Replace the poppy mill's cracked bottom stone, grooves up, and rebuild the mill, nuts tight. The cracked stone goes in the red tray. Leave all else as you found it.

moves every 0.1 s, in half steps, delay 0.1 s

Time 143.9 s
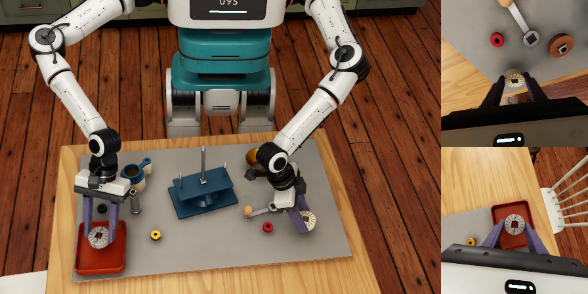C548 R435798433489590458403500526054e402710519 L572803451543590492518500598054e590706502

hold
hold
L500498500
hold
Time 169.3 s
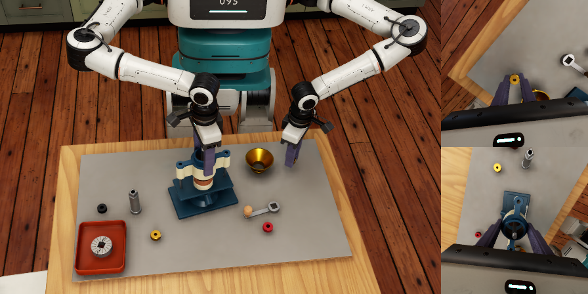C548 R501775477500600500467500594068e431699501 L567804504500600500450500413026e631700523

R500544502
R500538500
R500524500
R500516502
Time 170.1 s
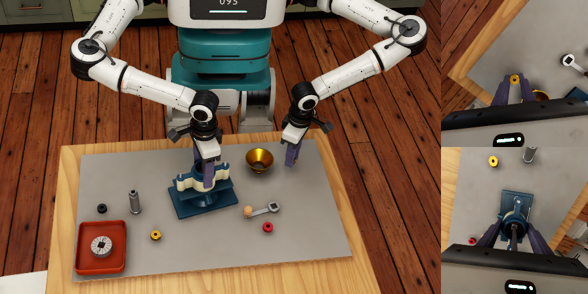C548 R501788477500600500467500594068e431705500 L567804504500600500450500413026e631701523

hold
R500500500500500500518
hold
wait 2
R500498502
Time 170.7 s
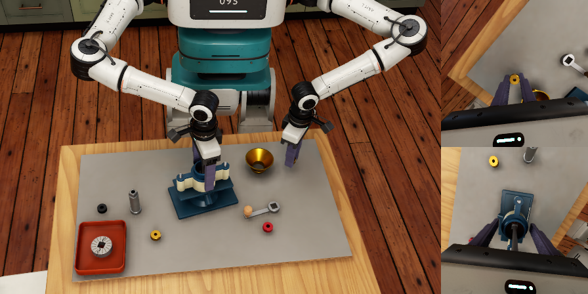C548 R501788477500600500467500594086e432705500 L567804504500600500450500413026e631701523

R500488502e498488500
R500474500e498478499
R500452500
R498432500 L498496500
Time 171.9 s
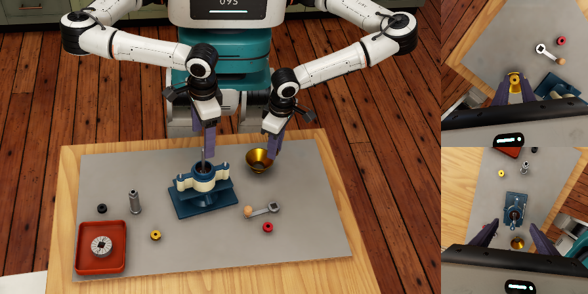C548 R501752477503600500467501594086e429688502 L549785496500600500450500413026e620693515

R469512489513500468500 L402456457e414484458
R466530487512500464467 L399470456e409494462
R462554486513500460500 L406486458e413504469
R458574485515500458500 L420496465e421506477
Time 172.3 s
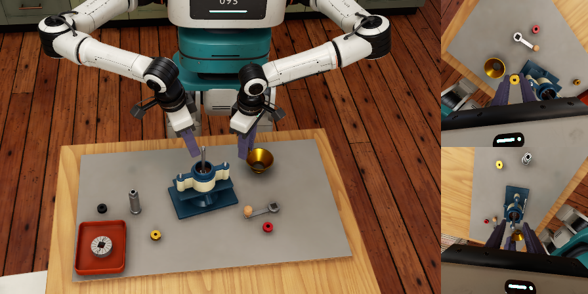C548 R493756474528596510467500594046e414695508 L528776487500600500450500413026e600689505

R455584484516500453500 L443500474
R455582484518500453500 L467500483
R458574485515500458500 L486500491
R466560487510500465500
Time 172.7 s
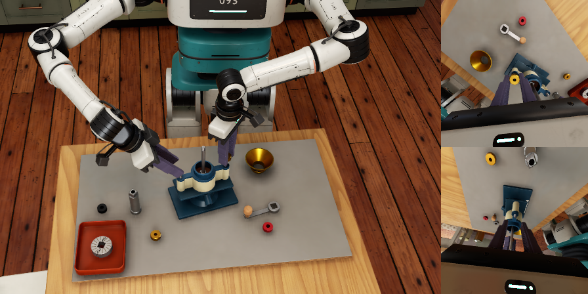C548 R483774471559578521467499594036e403712518 L516776482500600500450500413026e587690502

R477540491507500478500
R487522495503500487500
R493510497501500494500
hold
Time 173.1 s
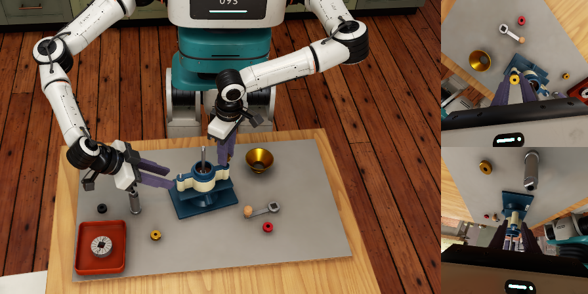C548 R478782469571566524467501595036e403721521 L516776482500600500450500413026e587690502

hold
hold
hold
hold
hold
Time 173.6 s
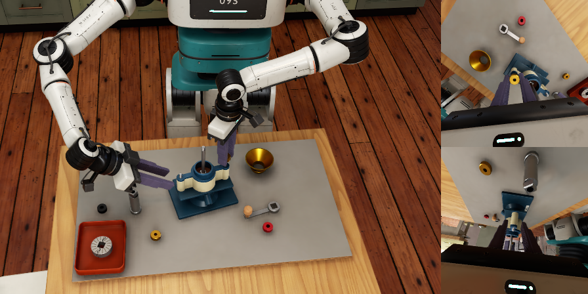C548 R478782469571566524467501594036e403722521 L516776482500600500450500413026e587690502

hold
L500500500500490500500
L500502500500476500500
L500502500502462500500
L502502500502450500500
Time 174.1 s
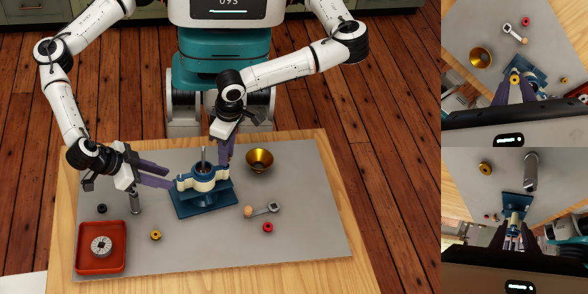C548 R478782469571566524467500594036e403722521 L516776482500600500461500408026e587690502

L502502500500450500500
L500502500500458500500
L500510500500476500500
L500516500500492500500
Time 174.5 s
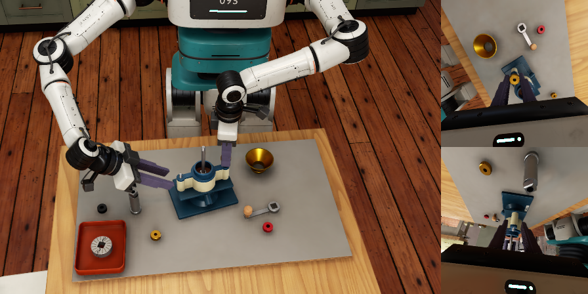C548 R478782469571566524467501594036e403722521 L517777482500600500494500400026e587690502

L500518500500498500500
L500518500500506500500
L500512500498546500500
L502504500498588500500
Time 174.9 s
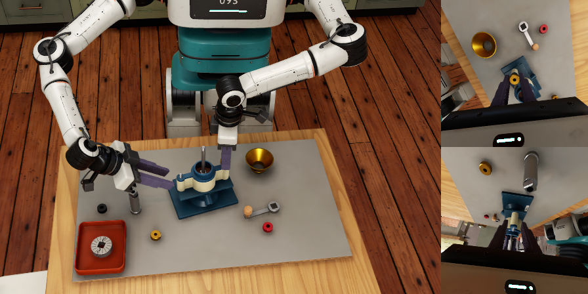C548 R478782469571566524467501594036e403722521 L517781482500600500489500401026e586692502

L500502500500604500500
L500502500500608500500
L500502500500608500500
L502502500500608500500
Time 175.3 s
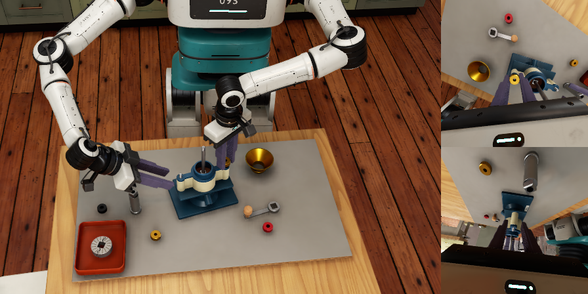C548 R478782469571566524467501594036e403722521 L516781482500600500422500438026e586694501

L502502500500608500500
L502502500500608500500e500500500
L502502500500608500500
L502502501500608500500
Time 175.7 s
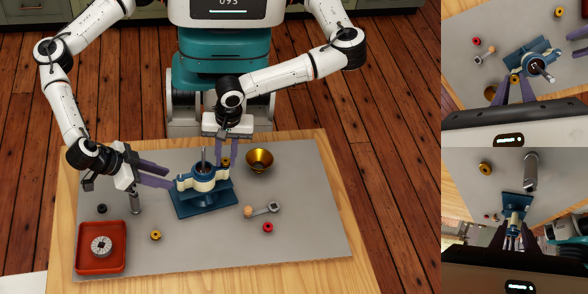C548 R478782469571566524467500594036e403722521 L516781482500600500401500516026e587695501

L502500501500608500500
L502500501500608500500
L504500499500606500500
L504500499502608500500
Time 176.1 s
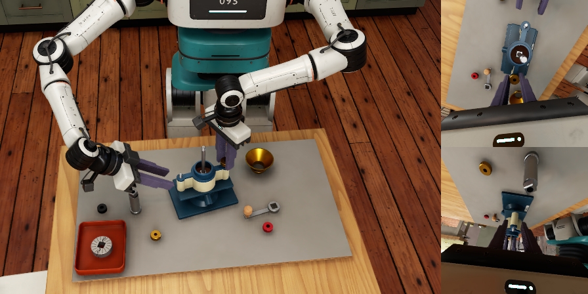C548 R478782469571566524467500594036e403722521 L516781482500600500445500583026e587696501

L504500499502608500500
L504500499500608500500
L504500499500608500500
L504500499502606500500e500500500
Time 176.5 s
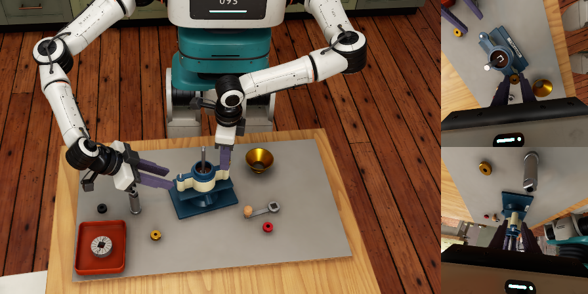C548 R478782469571566524467501594036e403722521 L516781482500600500524500597026e587697501

L504500499502606500500
L504500499500608500500
L503500497500608500500
L503500497502608500500
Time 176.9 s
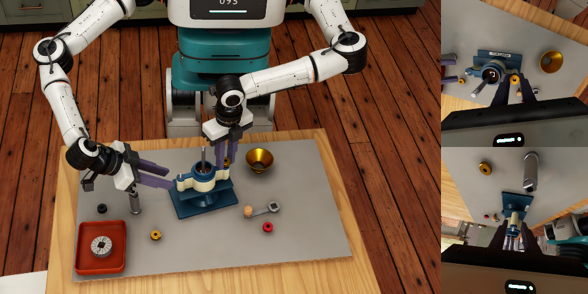C548 R478782469571566524467501594036e403722521 L516781482500600500588500548026e588698501

L503500497500608500500
L503500497500608500500
L501500498500608500500
L501500498500608500500e500498500
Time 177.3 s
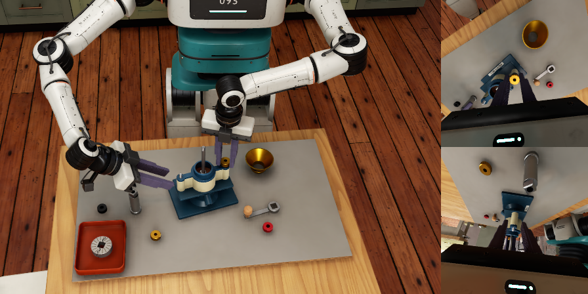C548 R478782469571566524467501594036e403722521 L516781482500600500595500467026e588699501

L501500498500608500500
L501500498500600500500
L501500498500562500500
hold
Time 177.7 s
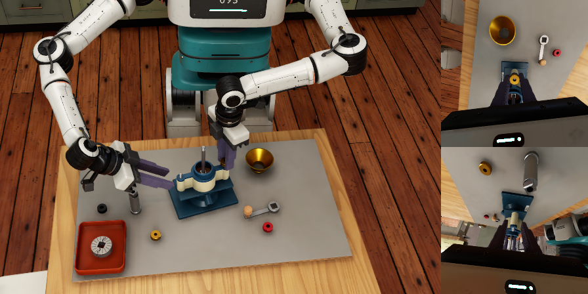C548 R478782469571566524467500594036e403721521 L517781482500600500546500411026e588699501

hold
hold
R506504501 L501500498500502500511
R513512503 L501500498500496500500
R523522509 L501500498500456500500
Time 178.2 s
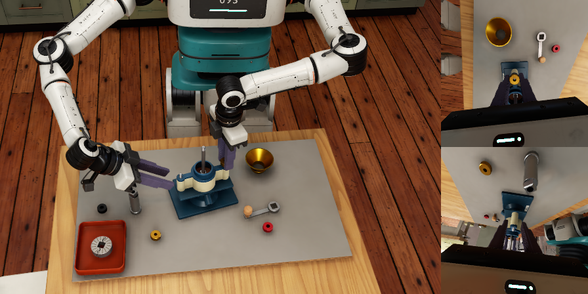C548 R479782469571566524467501595036e403721521 L517781482500600500542500409026e588699501

R531528511 L501500498500412500500
R531528511 L501500498500394500500
R527524508 L498500500500392500500e494490499
R518518506 L499500502500392500500
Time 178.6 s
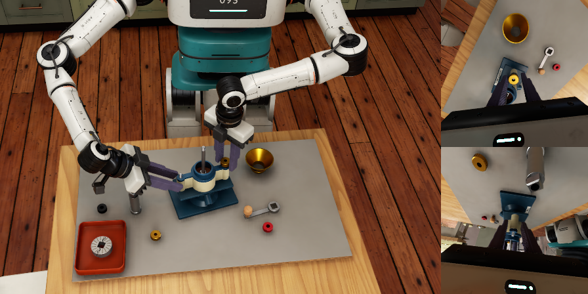C548 R485788471571566525467500594036e405724520 L517781482500600500583500444037e588699501

R511512504500498500464 L499498502500392500500
R507504503 L500498500500394500500
L500500500502394500500
L500500500500392500500
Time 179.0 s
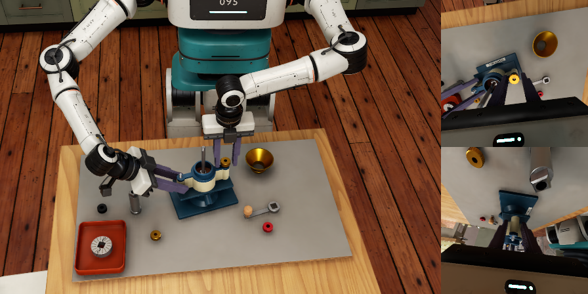C548 R488791472571566525466500594036e406726520 L517781482500600500597500523037e588697501

L500500500500392500500
L500500500500392500500
L500500500500392500500
L500500500500394500500
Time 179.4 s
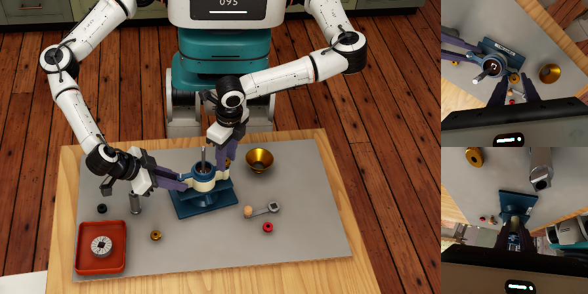C548 R488791472571566525466500594022e406726520 L517781482500600500549500587037e587697501

L500500500500394500500
L500500500500392500500e498488500
L500500500500392500500
L500500500500394500500
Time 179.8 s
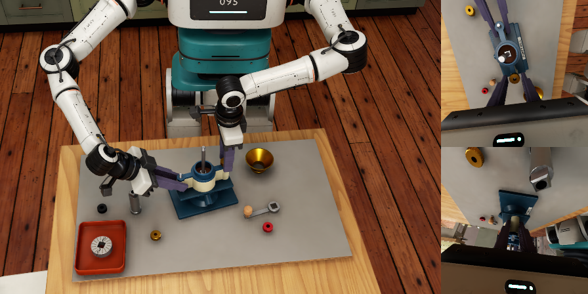C548 R488791472571566525466500594022e406726520 L517781482500600500469500595037e587696501

L500502500500394500500
L500500500500392500500
L500500500500392498500
L500500500500392498500
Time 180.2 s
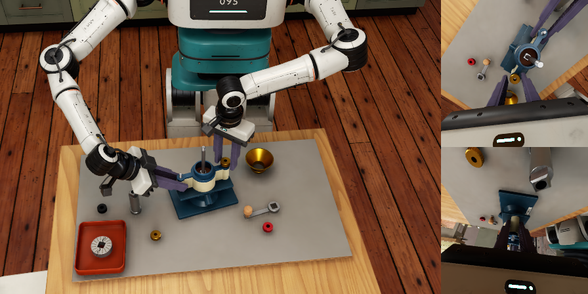C548 R488791472571566525466500594022e406726520 L517781482499600500409499542037e587695501

L500500500500392500500
L500500500500394500500
L500500500500394500500
L498500500500392500500
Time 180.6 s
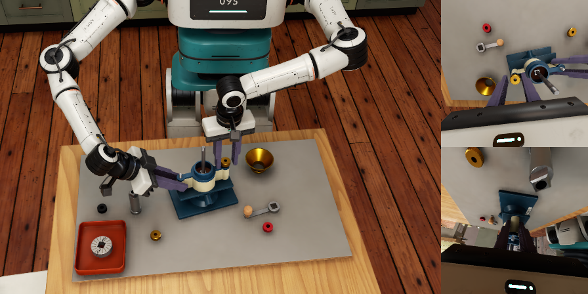C548 R488791472571566525466500594022e406726520 L517781482500600500407500462037e587694502

L500500500500392500500e494490499
L500500500500394500500
L500500500500400500463
L500500500500434500500
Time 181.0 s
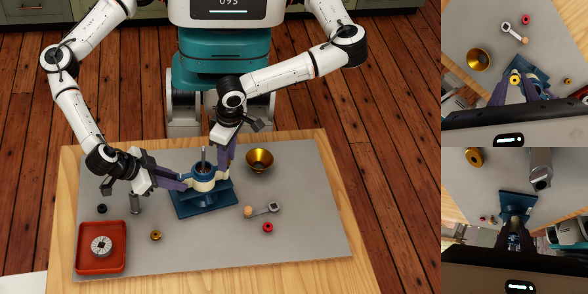C548 R488791472571566525466500594022e406726520 L517781482500600500456500410037e587693502

L500500500500472500500
L500500500500492500500
L500500498502506500500
L500500498500546500500
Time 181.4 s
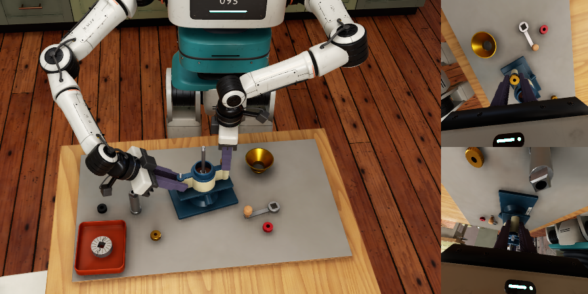C548 R488791472571566525466500594022e406726520 L517781482500600500496500400026e587692502

L500500500500586500500
L500500500500604500500
L500500500500608500500
L500500500500608500500
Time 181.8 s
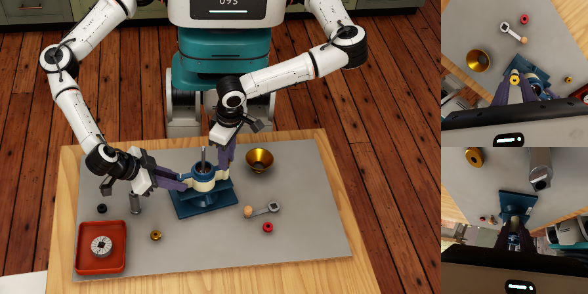C548 R488791472571566525467500594022e406726520 L517781482500600500453500412026e587694502

L500500502500608500500
L500500502500608500500e500498500
L500500502500608500500
L502500501500608500500
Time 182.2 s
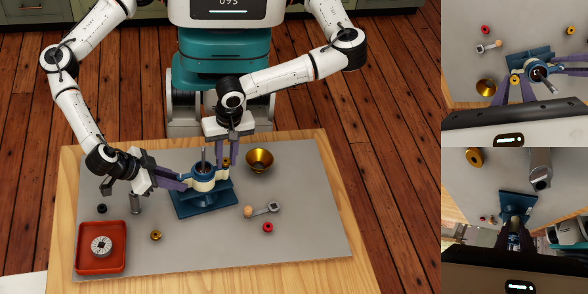C548 R488791472571566525466500594022e406726520 L516781482500600500401500485026e587695501

L502500501500608500500
L502500501500608500500
L504500501500608500500
L504500501500608500500
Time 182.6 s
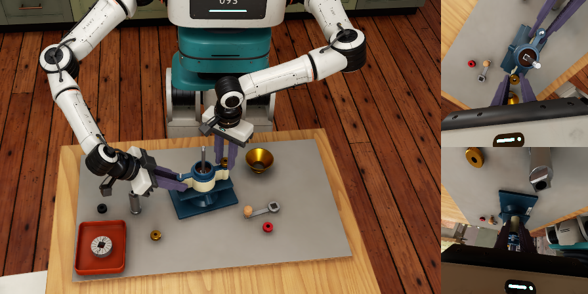C548 R488791472571566525466500594022e406726520 L516781482500600500422500563026e587696501

L504500501500608500500
L504500501500608500500
L506500501500608500500
L506500499500608500500
